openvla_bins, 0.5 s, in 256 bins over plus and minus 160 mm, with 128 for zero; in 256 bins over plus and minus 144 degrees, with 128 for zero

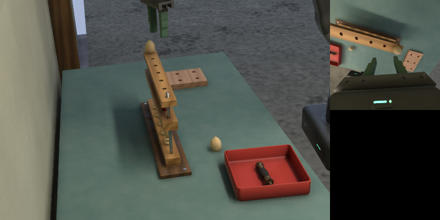R -18 -220 1496, 6 89 44, -49 -36 79, 49. Base. Camera 736, -6 -89 -44

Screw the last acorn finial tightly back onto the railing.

169 150 83 125 83 106 113 128 128 128
